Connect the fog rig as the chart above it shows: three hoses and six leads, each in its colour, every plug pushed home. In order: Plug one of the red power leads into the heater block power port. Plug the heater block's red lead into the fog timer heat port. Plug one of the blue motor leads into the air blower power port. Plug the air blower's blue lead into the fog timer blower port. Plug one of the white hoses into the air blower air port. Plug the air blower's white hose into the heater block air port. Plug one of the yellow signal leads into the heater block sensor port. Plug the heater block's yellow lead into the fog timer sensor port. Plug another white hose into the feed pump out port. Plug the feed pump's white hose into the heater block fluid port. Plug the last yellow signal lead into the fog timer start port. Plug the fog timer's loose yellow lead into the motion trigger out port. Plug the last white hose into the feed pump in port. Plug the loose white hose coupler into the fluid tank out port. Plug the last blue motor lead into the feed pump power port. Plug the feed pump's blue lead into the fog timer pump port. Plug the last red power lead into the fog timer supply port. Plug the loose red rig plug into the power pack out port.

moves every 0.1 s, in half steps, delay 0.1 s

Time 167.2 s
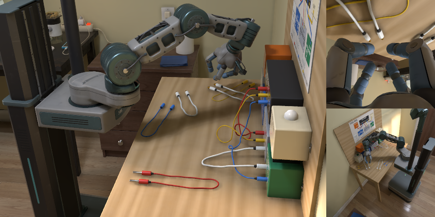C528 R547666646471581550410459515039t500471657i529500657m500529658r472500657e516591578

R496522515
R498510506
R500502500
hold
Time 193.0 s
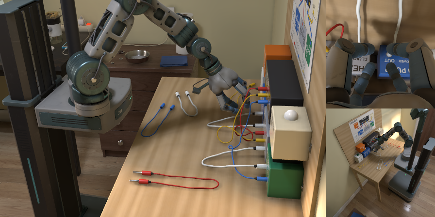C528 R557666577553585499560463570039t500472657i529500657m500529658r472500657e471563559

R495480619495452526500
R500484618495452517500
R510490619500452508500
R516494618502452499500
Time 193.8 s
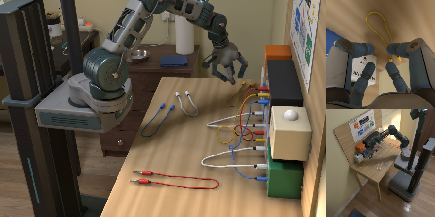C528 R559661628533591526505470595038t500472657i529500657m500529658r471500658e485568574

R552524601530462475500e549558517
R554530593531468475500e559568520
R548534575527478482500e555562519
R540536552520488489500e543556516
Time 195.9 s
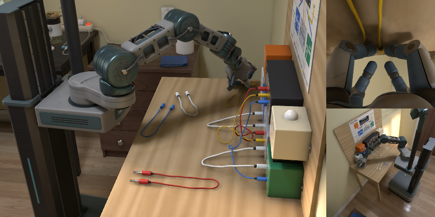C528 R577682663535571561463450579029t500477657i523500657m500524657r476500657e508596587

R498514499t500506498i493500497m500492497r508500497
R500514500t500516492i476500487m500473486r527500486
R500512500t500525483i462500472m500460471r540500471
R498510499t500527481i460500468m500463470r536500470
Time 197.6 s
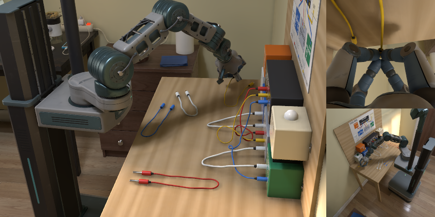C528 R565672661536571561463450579005t500486654i514500654m500510652r491500652e497584583

R420436443t500519488i470500478m500475481r524500481e423440446
R426440435t500522486i467500474m500472477r528500478e419444439
R430444428t500524483i464500470m500469473r531500474
R434448422499502502500
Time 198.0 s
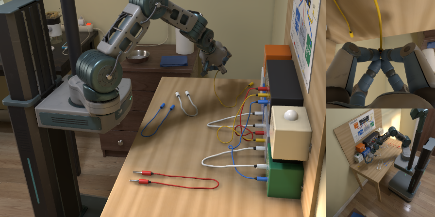C528 R548658649536571561464450579004t500486654i513500654m500509652r492500651e480571572

R438452415499506502500r530500474
R441454410499512502500
R444456406498518501500
R451460404498522501500
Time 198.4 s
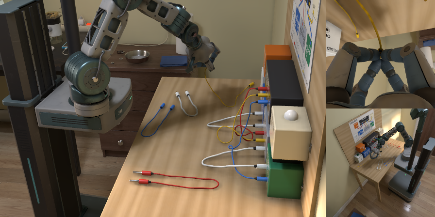C528 R534648632539571559468450581004t500486654i513500654m500509651r492500651e462560559

R456464399497524503500
R461468397499528504500
R464468393497532503500
R471470393497534503500
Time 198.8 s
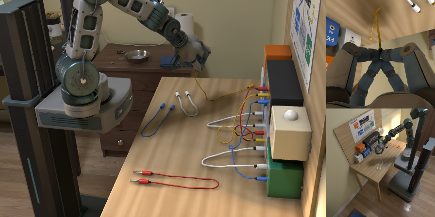C528 R525640611548572551483451585004t500486654i513500654m500509651r492500651e442553549

R476474390497538503500e410492480
R484478388497540503500e420496489
R488480389497540503500e434496493
R497484387499542504500e450498495
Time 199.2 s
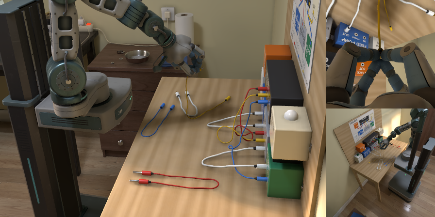C528 R520634587559573535508452587004t500486654i513500654m500509651r492500651e423550544

R506488386499544504500e463498498
R513490388499542504500e483500502
R523494390499542504500
R533500393499542504500t500520487i469500476m500474480r525500480
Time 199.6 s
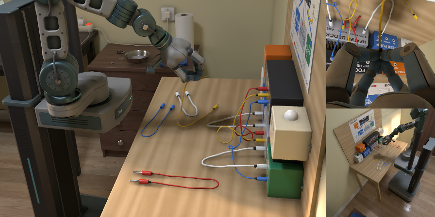C528 R520631563565575516535453581004t500486654i513500654m500509651r492500651e415550543

R542502395497540503500t500519489i471500479m500476482r523500483
R555506401498536501500t500522486i467500474m500472478r527500478
R568510408499532502500t500524483i464500470m500469473r530500474
R579516420499526502500
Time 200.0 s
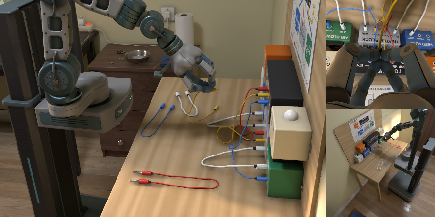C528 R529632540564576497558454568004t500486654i513500654m500509652r492500651e422551543

R586520432499520502500
R587520447498514499500
R583518462499508498500
R566514478
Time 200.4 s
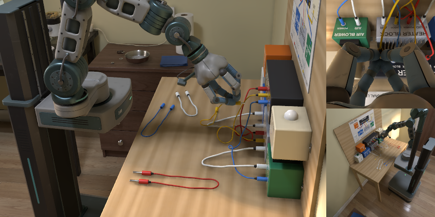C528 R546635524562578487569455558004t500486654i513500654m500509651r492500651e441554540

R547510488e541520492
R530506496
R517504498t500522486i467500474m500472478r527500478
R510502501t500517490i473500481m500478484r521500485
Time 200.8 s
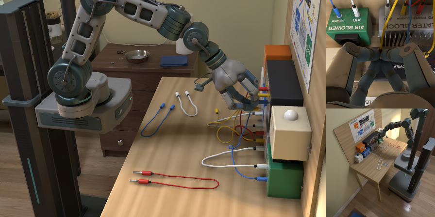C528 R557638520562577486569455557004t500486654i513500654m500509651r492500651e451558538

Rt500512493i480500487m500485490r514500490
Rt500508496i485500492m500490494r509500495
hold
hold
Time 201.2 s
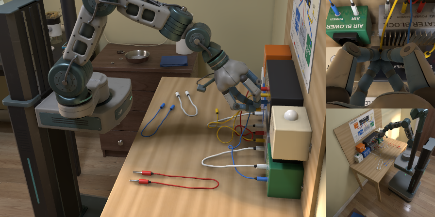C528 R558638520562577486569455557005t500486654i513500654m500510652r491500652e452558538

R502500501500494500500
R503500503500490500500
R504502501500492500500
R506502502
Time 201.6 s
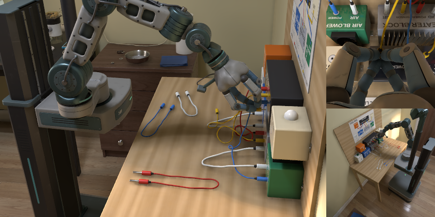C528 R558638521563577488567455559006t500485654i513500654m500510652r491500652e452558537

R513500497
R522498496
R520498495
R512498495
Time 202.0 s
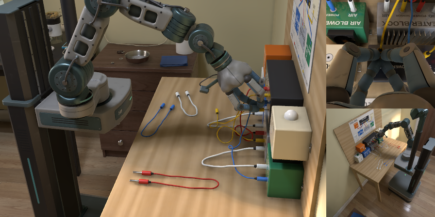C528 R561638521563577489566455560006t500485654i513500654m500510652r491500652e455559537

R511496497498500491500t500512493i481500487m500485490r515500490
R513496497497500481500t500515491i476500483m500480486r519500486
R511496499497500474500t500518489i472500480m500476483r523500483
R515494498495500474500t500521487i468500476m500473479r526500480
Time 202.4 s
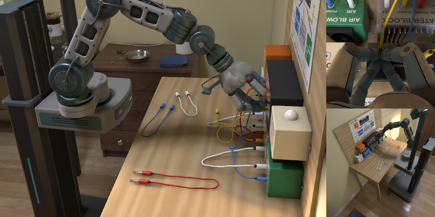C528 R562638520566574489563452561005t500486654i513500654m500510652r492500652e455559537

R518494496496500476500t500523484i465500471m500470475r529500476
R521492497497500479500t500525483i463500469m500468473r530500474
R518494496498502485500
R517492498
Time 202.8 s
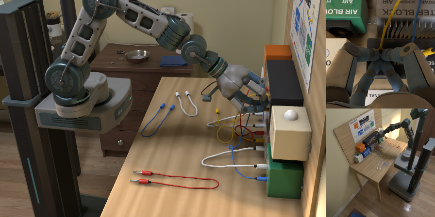C528 R563638520576563487556445562004t500486654i513500654m500509652r493500651e453560537

hold
hold
R511496499t500522485i466500473m500472477r527500478
R502498499t500510494i482500488m500487491r511500492
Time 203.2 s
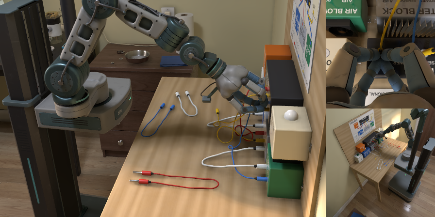C528 R563638520577562486556445562004t500486654i514500654m500509652r493500651e453560537

R498500499t500495501i503500500m500507503r491500503
R496498501t500489503i511500503m500516505r483500506
R491500502t500488504i513500504m500514505
R487498503t500486504i517500504m500513504r486500504
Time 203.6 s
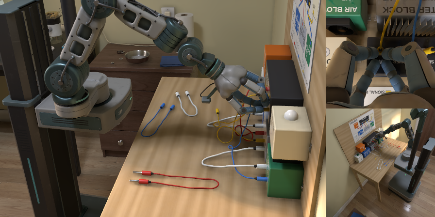C528 R563638520578560486554444562021t500479656i519500655m500518655r482500655e452559537

R482488504t500494501i509500501m500510502r490500502
R478484504t500502500i499500500m500502501r498500501
R478482504
R478482511501498504500m500497500r503500500
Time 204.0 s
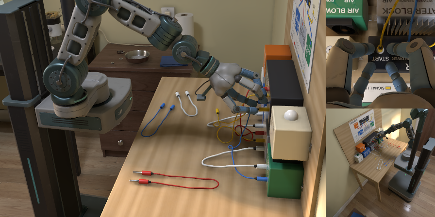C528 R559635521579560486554443562036t500472658i528500658m500527658r473500658e448558538

R475476531501500511500
R474472551502502517500
R495490557504502518500
R519510546504500516500
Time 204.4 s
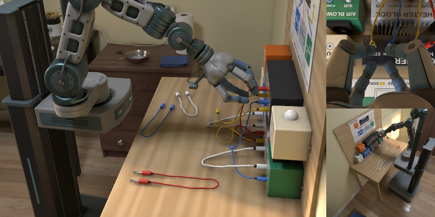C528 R554630528574566486559447561032t500474658i525500657m500525658r475500658e442555540

R526520526501500511500
R518514509
R508506500
hold
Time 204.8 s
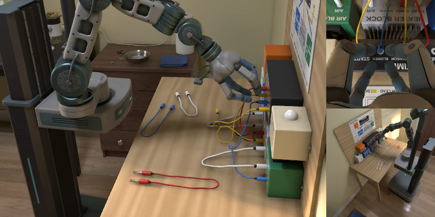C528 R558634533569571487562450561032t500474658i525500657m500525658r475500658e448556542

hold
hold
R511510499t500502499i499500499m500498499r502500499
R522522496t500502500i499500500m500499500r501500500
R522520496t500501500
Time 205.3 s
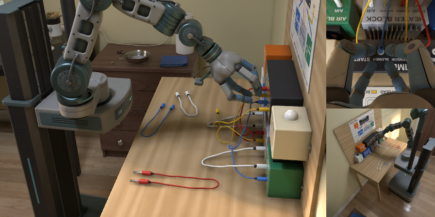C528 R559635533569571487562450561031t500475658i525500657m500525658r475500657e449556542

R515512498e512516501
R508506500e510510501
R507506498e506506500
Re504502499
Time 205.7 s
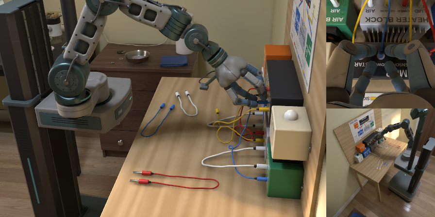C528 R562638532569571487562450561029t500476658i524500657m500524658r476500658e453559542

hold
hold
Rt500506500i494500500m500494500r506500500
Rt500504499i495500498m500495498r505500498
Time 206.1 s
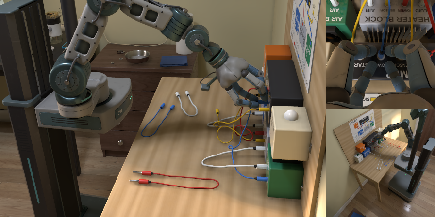C528 R563638532570571487562450561029t500476658i524500657m500524658r476500658e454559542

Rt500514493i479500489m500479489r521500489
Rt500505500i496500500m500495500r505500500
Rt500501502i506500503m500501503r499500503
R502500501t500493503m500504504r496500504
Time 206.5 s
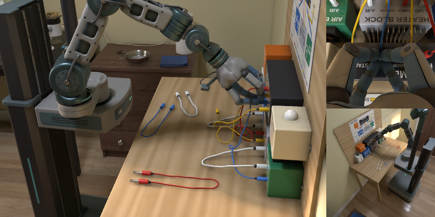C528 R563639532569571487562450561006t500486654i512500653m500512653r489500653e454559542

Rt500501499i498500499m500498499r502500499
Rt500504498i492500497m500494497r505500497
Rr505500497
hold
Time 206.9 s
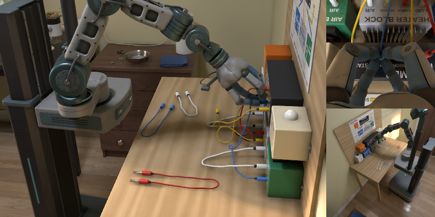C528 R563639532569571487562450561010t500484656i516500656m500513656r487500655e454559542

Rt500503499
Ri497500499
hold
R507498498i496500498
R513498497
R519496499
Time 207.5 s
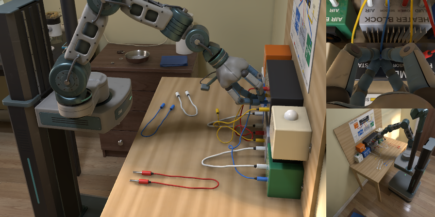C528 R563638532569571487562450561007t500485656i515500656m500512655r488500655e454559542

R521496497
R519498497
hold
Rt500503499i495500498m500497499r503500499
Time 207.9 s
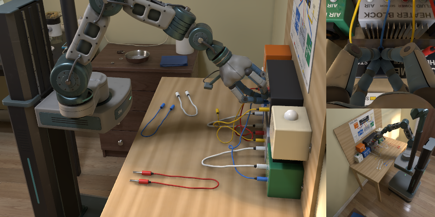C528 R566638531569571487562450561006t500486656i515500655m500511655r488500654e456559541

R502502501t500504498i493500497m500496498r504500498
hold
R493504502t500501499i497500498m500500499r500500499
R485506502t500494501i504500501m500508502r493500502
R481508503t500490502i509500502m500513503r488500503
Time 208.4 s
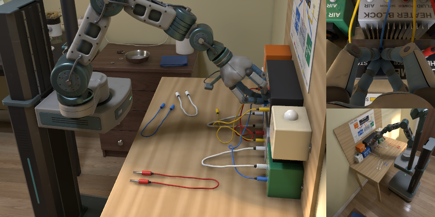C528 R566638532570571487562450561006t500486656i515500655m500511655r489500654e456559542

R483504502t500490502i510500503r489500503
R489500501t500493501i509500502m500508501r492500502
R489494503t500495500i507500501m500507501r493500501
R482488504t500496500i505500500m500505500
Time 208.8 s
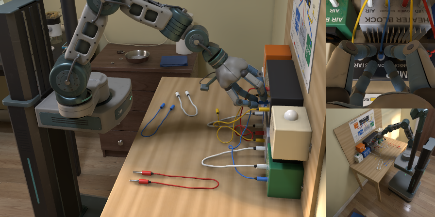C528 R562639532570571487562450561029t500475658i524500658m500523657r477500657e454559542

R476484504r496500500
R474484503
R471484507
R454478519500492500500
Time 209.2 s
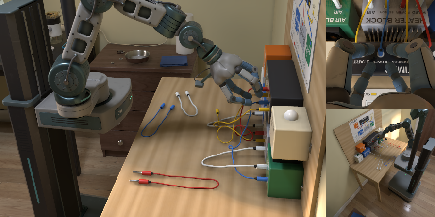C528 R558636533570571487562450561037t500472658i529500658m500528657r472500658e448557542

R433472534500484500500
R424476550501468502500
R432490562501452502500
R448502565499442502500
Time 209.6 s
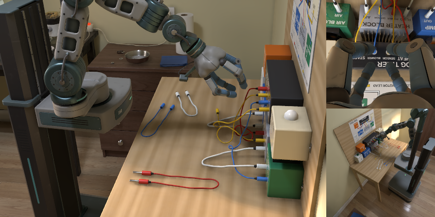C528 R545631540570571496554450568038t500471658i529500658m500528657r471500658e435553542

R461510562499440502500
R471518561501440502500
R480522559501442502500
R487526557502442501500
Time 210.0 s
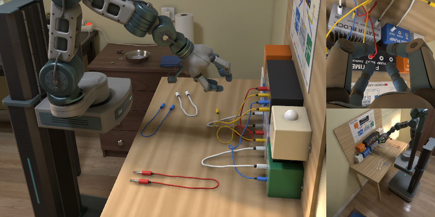C528 R536633554565572524523451584038t500471658i529500658m500528657r471500658e430552540

R493532558502440501500
R497536557499440502500
R502538556499440502500e580538478
R505542557500442500500e585542483
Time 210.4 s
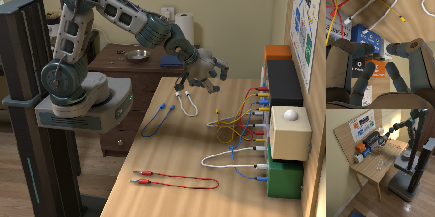C528 R533639567549572549486452586038t500471658i529500658m500528657r471500658e442555536

R507548558502442501500
R513554559499442502500
R516562562499444502500
R522570566500446500500
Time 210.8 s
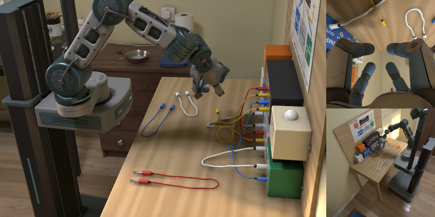C528 R534649580523573564451452573038t500471658i529500658m500528657r471500658e463565534

R528580565500448500500
R529578555500464500500
R524568542500480500500
R514544524
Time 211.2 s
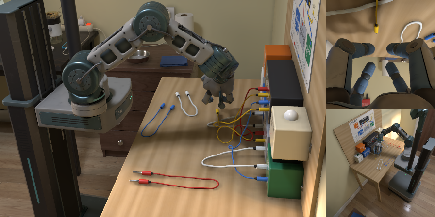C528 R539665593499573568429451551038t500471658i529500658m500528657r471500658e487579537

R510526511
R505510503
hold
R500500500
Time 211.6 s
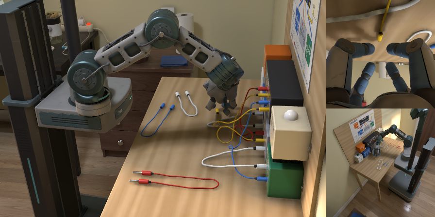C528 R541672597496573568427451549038t500471658i529500658m500528657r471500658e493584539

hold
Rt500504500i496500500m500496500r504500500
R500506506t500508496i488500495m500488495r513500495
R500516515498500499500t500503500i496500500m500497500r503500500
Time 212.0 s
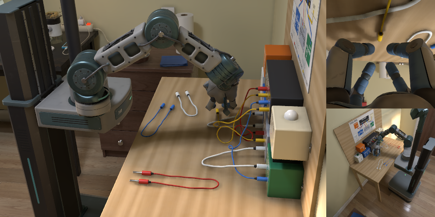C528 R541672597497573568428451549036t500472658i528500658m500528657r472500658e492584539

R498528522496500499500t500508497i487500495m500488495r513500495
R498534524495500497500t500497502i503500502m500504502r497500502
R500530515t500498501m500504502r496500502
R500524506t500496502
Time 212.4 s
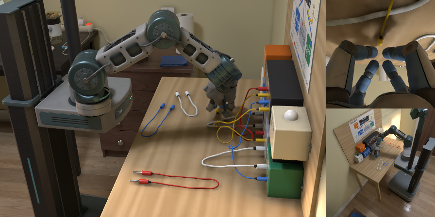C528 R541677601498575566427453550020t500479656i518500655m500518654r482500655e494585543

R501522502
R500520500
R500518500
R501514498t500506500i495500500m500495500r506500500
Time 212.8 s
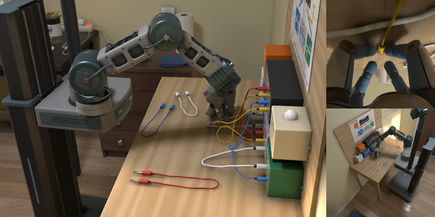C528 R541682602498575566427454550029t500475658i524500657m500524657r476500657e495588544

R500514500t500506498i493500497m500492497r508500496
R500512500t500516492i476500487m500473486r527500485
R498510501t500524484i463500473m500461471r539500471
R498510501t500526482i461500469m500465471r536500471
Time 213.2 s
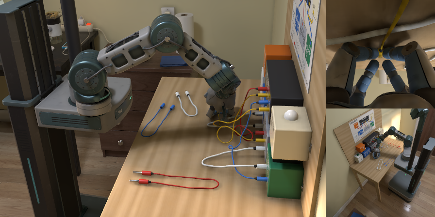C528 R541683601498575566427454550011t500483655i517500654m500513653r487500653e496589543

Rm500469474r531500474
R499510502r530500475
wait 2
R499500502
R498488501
